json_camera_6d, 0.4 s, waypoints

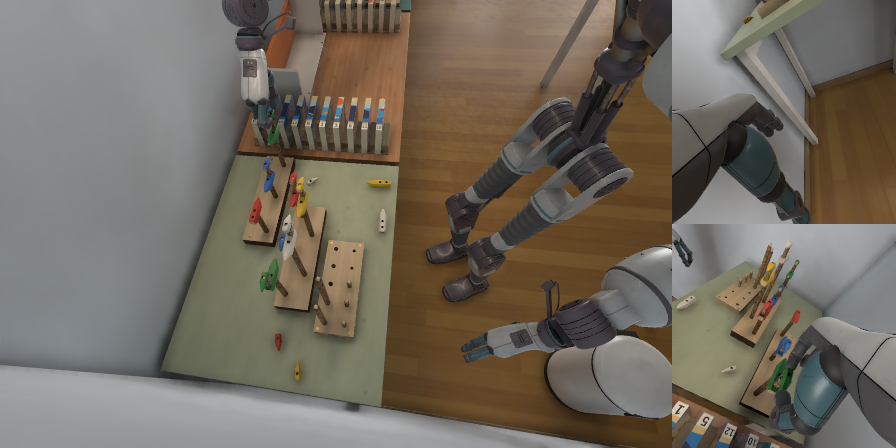R -177 -294 900, 11 40 91, -15 91 -38, 20, tips 24 30 134, 25 84 135, 9 55 79. L 422 324 896, 8 46 89, 96 -28 6, 119, tips 21 14 152, 30 -130 154, 6 -130 154. Base. Camera 1627, -8 -46 -89
{"right": {"position": [-0.177, -0.294, 0.900], "rotation": [0.982, 0.098, -0.161, -0.153, 0.912, -0.380], "gripper": 0.020, "thumb": [0.024, 0.030, 0.134], "index": [0.025, 0.084, 0.135], "middle": [0.009, 0.055, 0.079]}, "left": {"position": [0.422, 0.324, 0.896], "rotation": [-0.273, -0.845, 0.459, 0.959, -0.277, 0.060], "gripper": 0.119, "thumb": [0.021, 0.014, 0.152], "index": [0.030, -0.130, 0.154], "middle": [0.006, -0.130, 0.154]}, "base": [0.000, 0.000, 0.000]}

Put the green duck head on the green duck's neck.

{"right": {"position": [-0.176, -0.292, 0.903], "rotation": [0.982, 0.099, -0.161, -0.154, 0.912, -0.380], "gripper": 0.005, "thumb": [0.024, 0.035, 0.131], "index": [0.026, 0.078, 0.133], "middle": [0.009, 0.055, 0.079]}, "left": {"position": [0.422, 0.324, 0.897], "rotation": [-0.273, -0.845, 0.459, 0.959, -0.277, 0.061], "gripper": 0.119, "thumb": [0.021, 0.013, 0.152], "index": [0.030, -0.130, 0.154], "middle": [0.006, -0.130, 0.154]}, "base": [0.000, 0.000, 0.000]}
